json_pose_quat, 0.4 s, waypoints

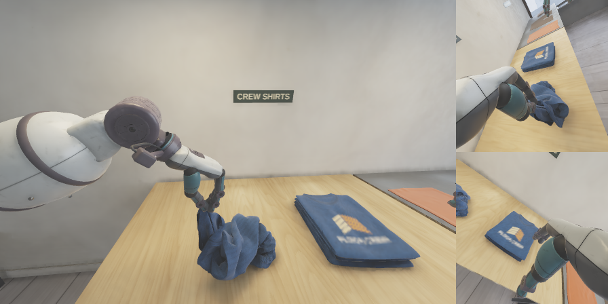R 439 -599 296, 1 0 -100, 100 0 1, 119, tips 21 -14 152, 30 130 154, 6 130 155. L 580 20 271, 0 0 -100, -41 91 0, 0, tips 21 -56 149, 30 -67 153, 6 -68 152. Base. Head -5 20. Camera 254 -8 536, 94 -8 -34, -9 -100 0
{"right": {"position": [0.439, -0.599, 0.296], "rotation": [0.003, 0.707, 0.707, 0.004], "gripper": 0.119, "thumb": [0.021, -0.014, 0.152], "index": [0.030, 0.130, 0.154], "middle": [0.006, 0.130, 0.155]}, "left": {"position": [0.580, 0.020, 0.271], "rotation": [0.002, -0.212, 0.977, 0.000], "gripper": 0.000, "thumb": [0.021, -0.056, 0.149], "index": [0.030, -0.067, 0.153], "middle": [0.006, -0.068, 0.152]}, "base": [0.000, 0.000, 0.000], "head": [-0.088, 0.351]}

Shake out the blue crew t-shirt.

{"right": {"position": [0.439, -0.600, 0.334], "rotation": [0.004, 0.707, 0.707, 0.004]}, "left": {"position": [0.580, 0.019, 0.309], "rotation": [0.006, -0.212, 0.977, -0.001], "thumb": [0.024, -0.069, 0.143], "index": [0.029, -0.055, 0.148], "middle": [0.006, -0.065, 0.151]}, "head": [-0.090, 0.353]}
